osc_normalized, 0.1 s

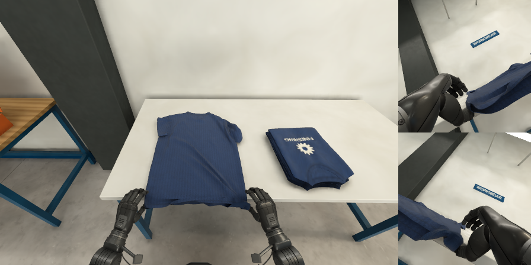R 381 -206 22, 81 30 -50, 51 5 86, 48, tips 15 12 124, 21 75 125, 4 75 125, -13 75 122, -27 77 110. L 380 226 18, 83 -28 -49, -49 5 -87, 42, tips 15 -18 125, 21 -76 126, 4 -74 125, -13 -75 122, -27 -77 109. Base. Head 0 43. Camera 71 0 686, 73 0 -68, 0 -100 0

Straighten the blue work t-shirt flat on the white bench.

[0.001, -0.001, -0.002, 0.000, 0.000, 0.000, 0.10, 0.000, 0.021, 0.004, 0.000, 0.000, 0.000, 0.000, 0.000, 0.000, 0.000, 0.000, 0.000, 0.000, 0.000, 0.000, 0.000, 0.000, 0.000, 0.000, 0.000, 0.000, 0.12, 0.000, 0.000, 0.000, 0.000, 0.000, 0.000, 0.000, 0.000, 0.000, 0.000, 0.000, 0.000, 0.000, 0.000, 0.000, 0.000, 0.000, 0.000, 0.000, 0.000]
